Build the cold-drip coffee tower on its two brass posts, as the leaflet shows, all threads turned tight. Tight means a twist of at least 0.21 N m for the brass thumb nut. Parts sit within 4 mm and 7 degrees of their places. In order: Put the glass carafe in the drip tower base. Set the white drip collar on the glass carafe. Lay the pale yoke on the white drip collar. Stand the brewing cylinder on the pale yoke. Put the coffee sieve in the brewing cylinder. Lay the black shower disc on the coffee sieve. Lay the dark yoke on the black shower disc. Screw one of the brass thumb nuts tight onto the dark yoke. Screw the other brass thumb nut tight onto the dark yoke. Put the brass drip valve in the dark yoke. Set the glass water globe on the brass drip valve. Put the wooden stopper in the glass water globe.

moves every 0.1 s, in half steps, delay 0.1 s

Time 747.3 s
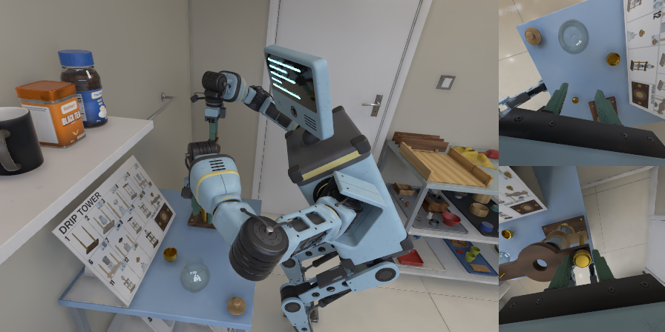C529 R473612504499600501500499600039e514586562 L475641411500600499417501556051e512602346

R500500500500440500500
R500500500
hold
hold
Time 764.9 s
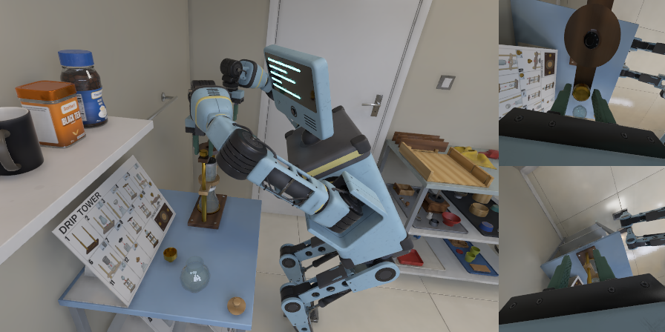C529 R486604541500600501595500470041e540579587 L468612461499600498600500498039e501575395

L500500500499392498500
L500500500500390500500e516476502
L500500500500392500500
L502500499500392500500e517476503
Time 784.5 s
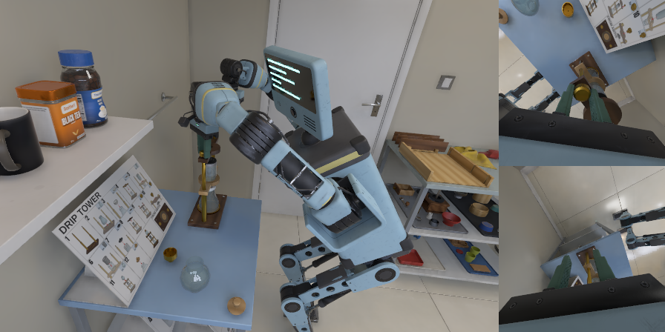C529 R486604541500600501595500470041e540579587 L468612461499600500444500583029e507567395

L499500498500610500500
L500500500500612500500e485524496
L500500500501610502500
L500500500501608502500
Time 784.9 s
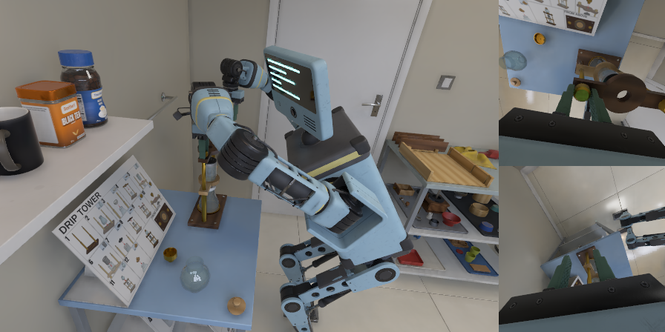C529 R486604541500600501595500470041e540579587 L468613461499600500523500597029e501575394

L500498500500608500500e492516501
L500498500500608500500e498504501
L500498500501606502500
L501498502501606502500e493512503
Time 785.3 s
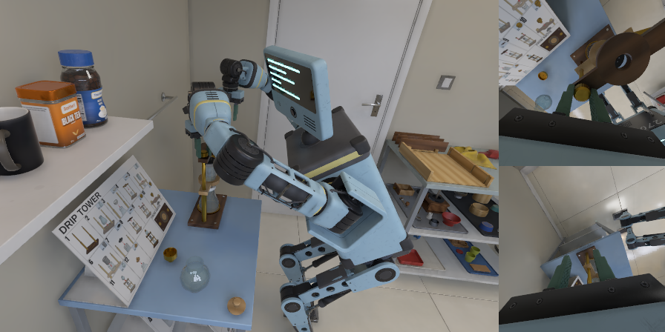C529 R486604541500600501595500470041e540579587 L468613461500600500582500558029e499579394

L501498502500608500500
L501498502499608503500
L501498502499608503500e493516503
L503498501501610502500
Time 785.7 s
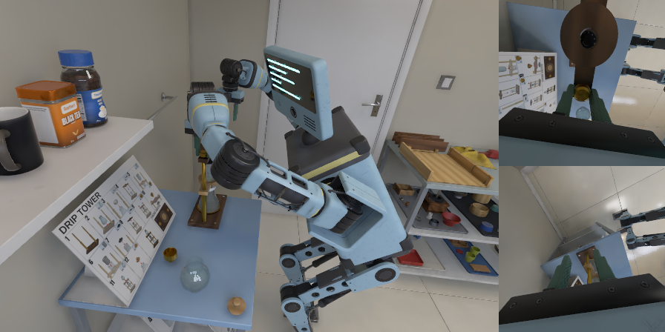C529 R486604541500600501595500470041e540579587 L467613461500600500595500470029e497583394

L503498501501610502500e495512502
L503498501501610502500
L502498499501608502500e495510502
L502498499501608502500
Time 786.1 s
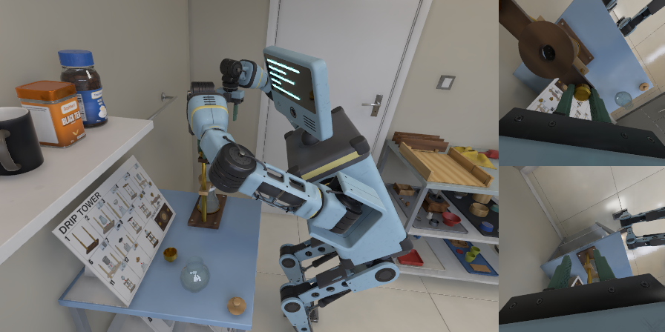C529 R486604541500600501595500470041e540579587 L467613461500600499541499409029e496586395

L502498499501610502500
L504498498501608502500e501496497
L504498498501604502500e506486493
L503498497500572500500
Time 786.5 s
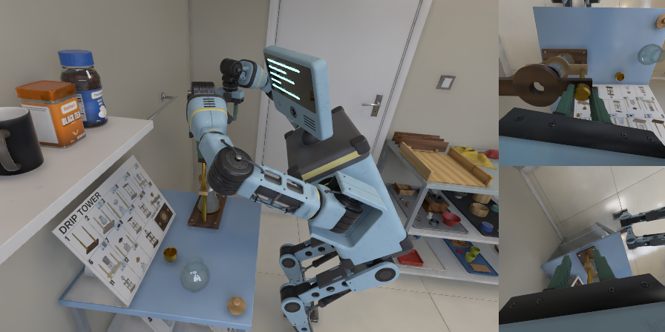C529 R486604541500600501595500470041e540579587 L467613461499600499461499408029e495588396

L503498497500530500500
hold
hold
L502500499500500500500
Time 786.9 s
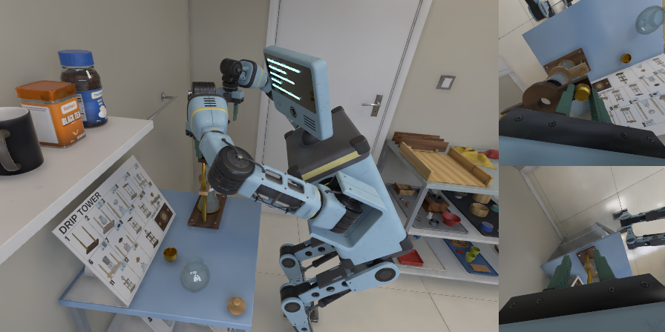C529 R486604541500600501595500470041e540579587 L467613461499600500433499426029e495588395

hold
hold
hold
L500500500500500500500
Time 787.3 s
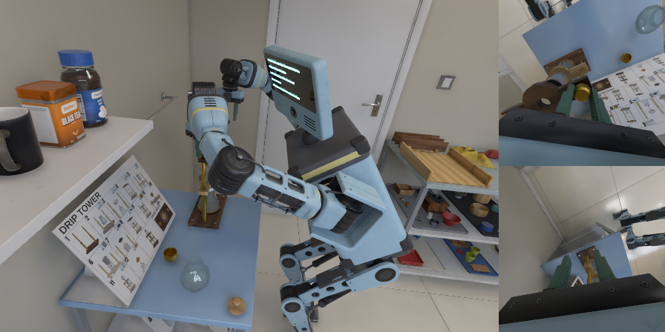C529 R486604541500600501595500470041e540579587 L467613461499600500433499426029e495588395

hold
hold
hold
L501500497500500500510
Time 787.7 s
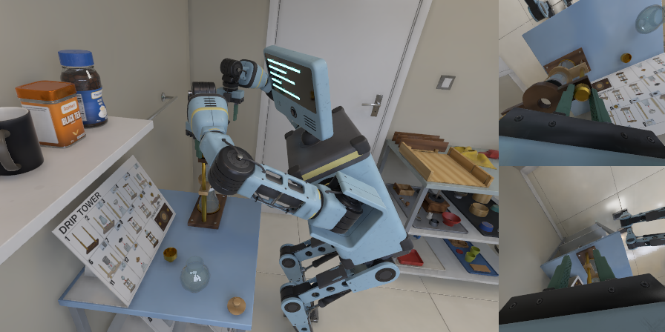C529 R486604541500600501595500470041e540579587 L467613461499600500433499426029e495588396

L503498497497494499500e507484497
L503498497499456498500e513470494
L500500500500414500500
L500500500502396499500
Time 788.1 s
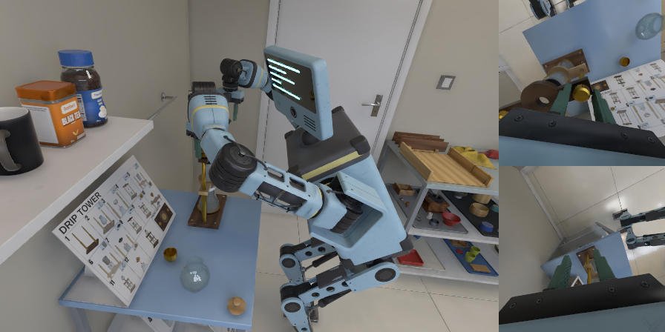C529 R486604541500600501595500470041e540579587 L468613461499600499444499417039e496584395

L501500502502392499500e507484497
L500500500499392498500
L500500500499392498500e511480500
L500502500502396499500
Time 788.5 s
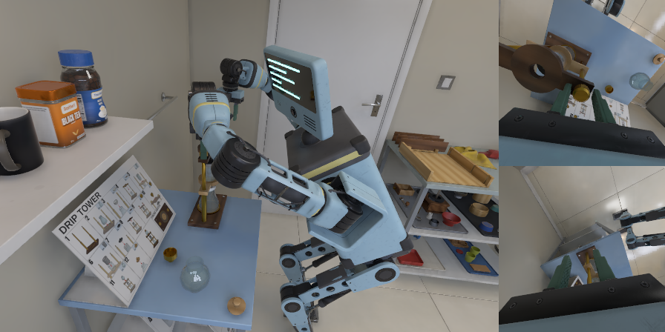C529 R486604541500600501595500470041e540579587 L468613461499600499522499402039e498581394

L500500500502398499500
L500500500501396497500
L501500502499394498500
L501500502500392500500e511480500
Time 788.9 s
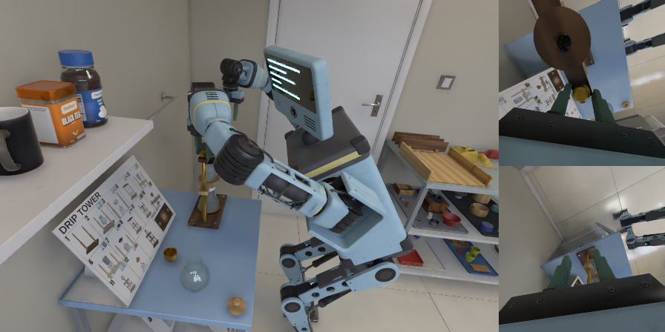C529 R486604541500600501595500470041e540579587 L468613461500600500585500447039e500578394

L500500500500392500500
L499498498502392499500e513476501
L500500500501394497500
L501500502499392498500
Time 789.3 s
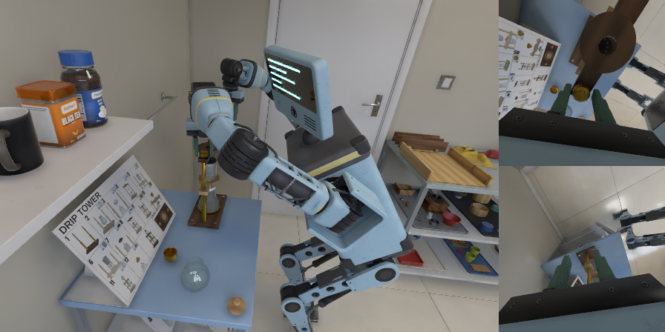C529 R486604541500600501595500470041e540579587 L468613461499600500599501517039e502574393

L500502500500392500500e515476504
L500500500502392499500
L500500500502392499500e518476505
L500500500499392498500
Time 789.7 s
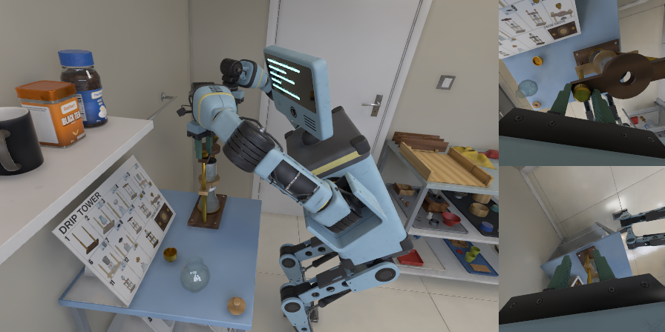C529 R486604541500600501595500470041e540579587 L468613461499600500546500589039e505569394

L500500500500394500500e519476507
L500500500500396500500
L500500500502396499500e500498500
L500500500502398499500e494506496
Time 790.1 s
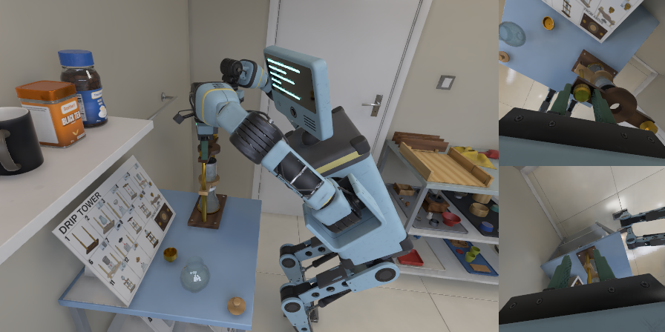C529 R486604541500600501595500470041e540579587 L467613461498600500467500594039e509564396

L499500498502398499500e497504497
L500500500500398500500
L500500500499400498477e502498504
L500498500500426500500
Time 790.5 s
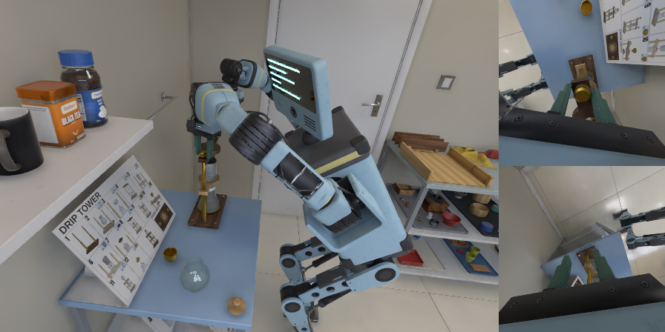C529 R486604541500600501595500470041e540579587 L467613461498600500415499552039e509565396

L499500498500468500500e494508496
hold
L502500499500500500500
hold
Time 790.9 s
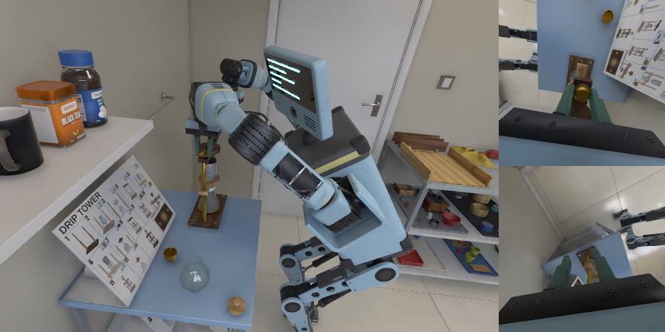C529 R486604541500600501595500470041e540579587 L467613461498600499401499512029e508566396

hold
L502500499500542500500e474536490
L501500497500582500500e461554487
L501500497500594500500
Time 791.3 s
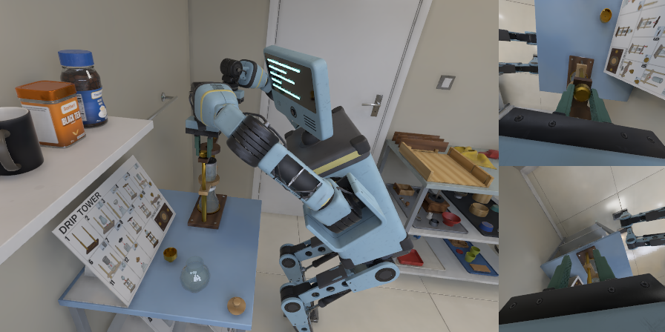C529 R486604541500600501595500470041e540579587 L467613461498600499403499524029e505569395

L501500497498596501500
L501500497498596501500
L499500498498596501500e491514500
L499500498498596501500
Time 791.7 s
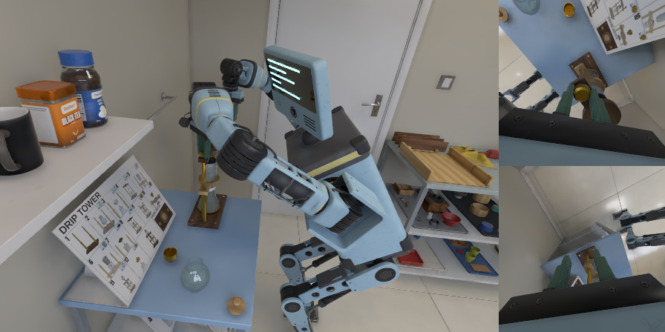C529 R486604541500600501595500470041e540579587 L467613461498600499443500582029e501576394

L499500498498594501500
L499500498498594501500e498504501
L499500498498592501500
L499500498498580501500
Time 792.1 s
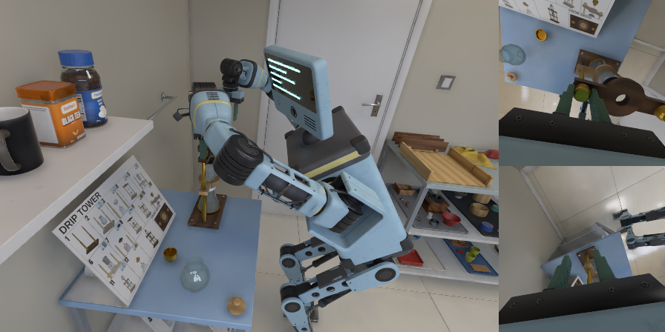C529 R486604541500600501595500470041e540579587 L468613461499600500512500599029e499579394

L499498498498570501500
L500498500498566501500e497504503
L500500500498562501500
L502500499500486500500
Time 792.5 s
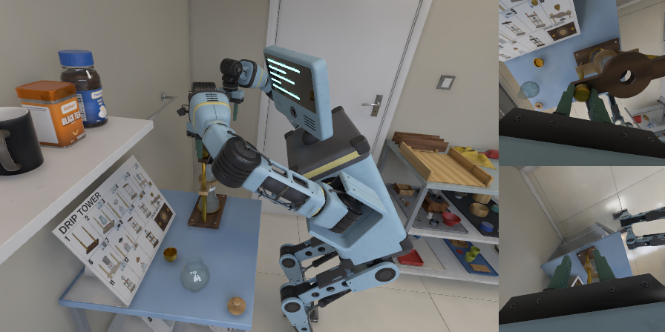C529 R486604541500600501595500470041e540579587 L467613461499600500562501578029e498581394

hold
L500500500
hold
hold
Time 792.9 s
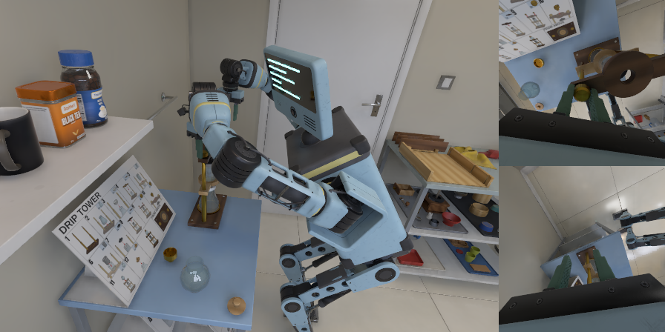C529 R486604541500600501595500470041e540579587 L467613461498600499559501581028e498581394

L500500500500498500513
hold
hold
hold
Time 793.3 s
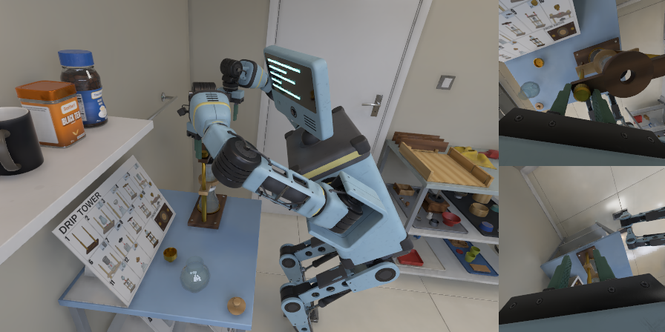C529 R486604541500600501595500470041e540579587 L467613461499600499558501581041e498581394

L501496497
L505480491
L510466483
L520470462
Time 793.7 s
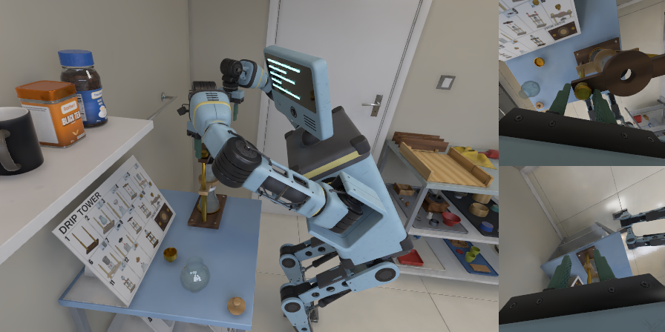C529 R486604541500600501595500470041e540579587 L468611460498600499558501582041e499580393

L526488440500500500506
L521516425
L511542421501500502517e512526414
L495562425501498502500e513536415
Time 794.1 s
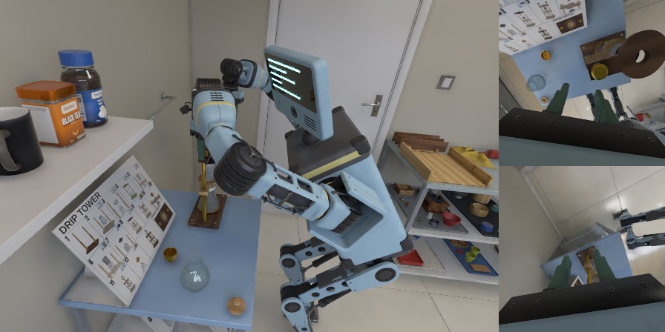C529 R486604541500600501595500470041e540579587 L472608451498600500558501582047e501580382

L481572434503498501508e509544428
L469580441503498503500
L463582447
L460582450502500504500
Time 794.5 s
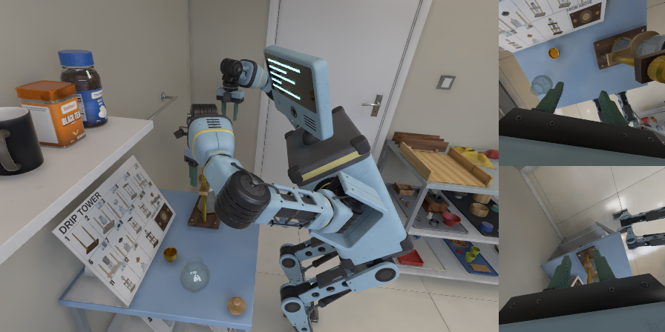C529 R486604541500600501595500470041e540579587 L469624433496600502557501582067e503590365

L457582453502500504500
L454580457503498503500e507540471
L453582460504498505500e506538475
L454584461502498505500e506542475
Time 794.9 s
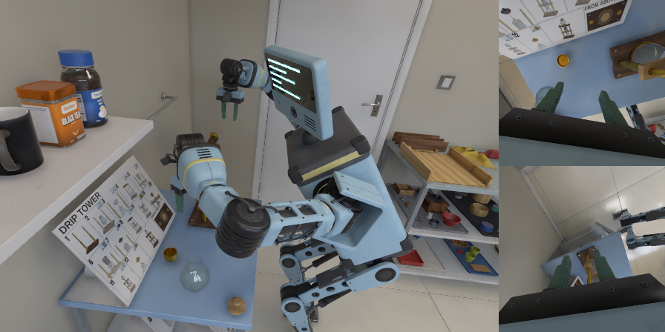C529 R486604541500600501595500470041e540579587 L460643423494600503556501583067e504600357

L457586462502498504500e503544483
L461586467502498504500e504542485
L468580473502500504500e502538490
L477562482e502524495
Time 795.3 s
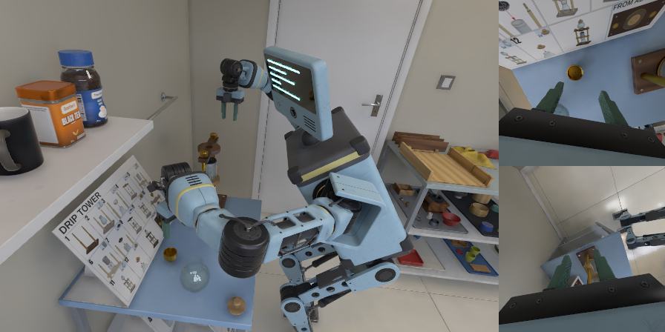C529 R486604541500600501595500470041e540579587 L451660415492600505556501583067e505610353

L487546490
L495524498
hold
hold
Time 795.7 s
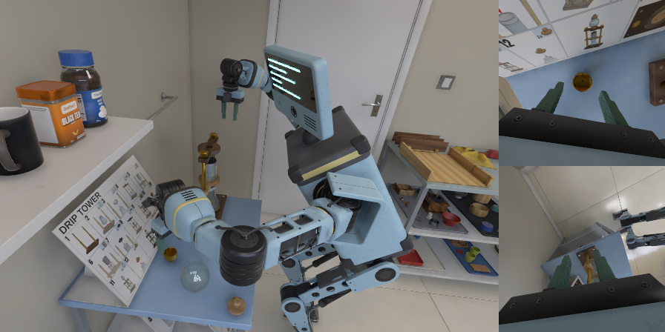C529 R486604541500600501595500470041e540579587 L447673412491599505556501583067e505614352

L500498500
hold
L500502500
L498512501
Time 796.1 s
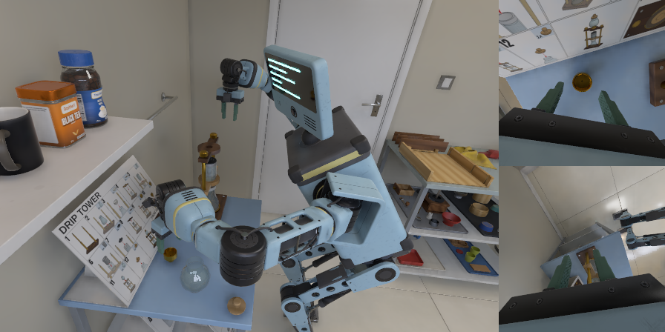C529 R486604541500600501595500470041e540579587 L447673412490599505556501583067e505614352

L497524503
L497536503
L496542502
L496538502
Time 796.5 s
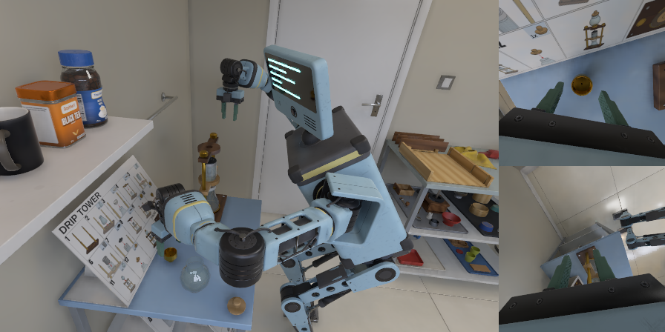C529 R486604541500600501595500470041e540579587 L447677412490599505556501583067e504617353

L497532503
L498520501
L498512501
hold
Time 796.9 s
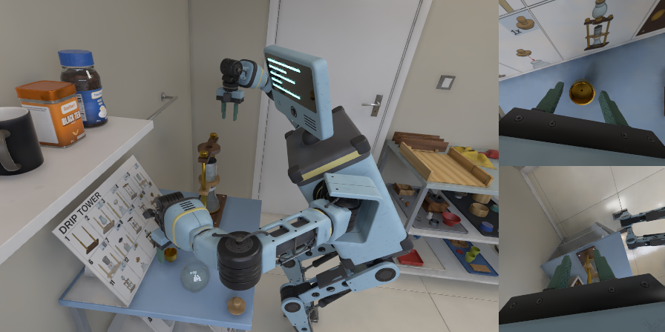C529 R486604541500600501595500470041e540579587 L446684413490599505556501583067e504620354

hold
L500500500500502500462
hold
hold
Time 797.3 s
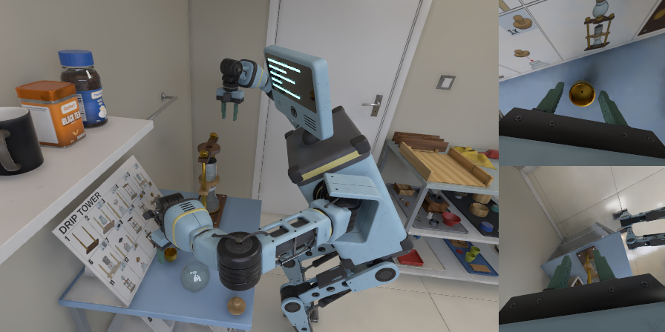C529 R486604541500600501595500470041e540579587 L446685413490599505556501583065e504620354

hold
hold
hold
L506476504
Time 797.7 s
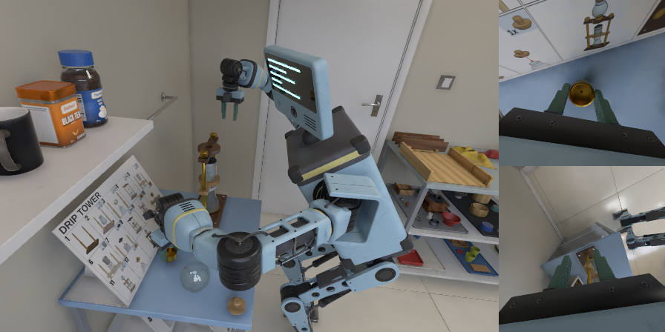C529 R486604541500600501595500470041e540579587 L446685413490599505557501582045e504620354

L511450510e501476497
L518426520e500464500
L527412525e501456502
L529404531e499454507
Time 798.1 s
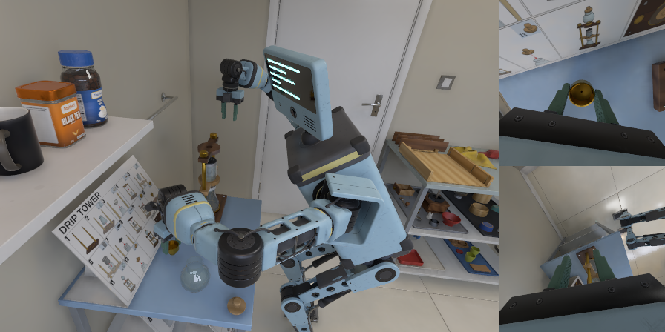C529 R486604541500600501595500470041e540579587 L448676415490599505556501583045e504616354

L529406531e498458510
L529404531e497460512
L528402529e498454516
L526402528e499450518
